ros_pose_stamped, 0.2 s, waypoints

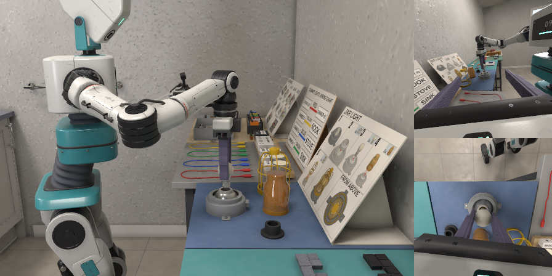R 422 -367 114, 0 0 -100, 44 90 0, 43. L 448 130 239, -7 -100 -7, -100 7 1, 128. Camera 103 -1356 475, 25 94 -24, 96 -27 -2
right_pose: {position: {x: 0.4224, y: -0.3674, z: 0.1136}, orientation: {x: 0.227, y: 0.974, z: -0.001, w: 0.001}}
right_gripper: {position: 0.0435}
left_pose: {position: {x: 0.4483, y: 0.1299, z: 0.2393}, orientation: {x: 0.503, y: -0.531, z: 0.462, w: 0.501}}
left_gripper: {position: 0.1280}

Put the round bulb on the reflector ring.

right_pose: {position: {x: 0.4224, y: -0.3674, z: 0.1086}, orientation: {x: 0.228, y: 0.974, z: -0.001, w: 0.001}}
right_gripper: {position: 0.0404}
left_pose: {position: {x: 0.4483, y: 0.1298, z: 0.2393}, orientation: {x: 0.503, y: -0.531, z: 0.462, w: 0.501}}
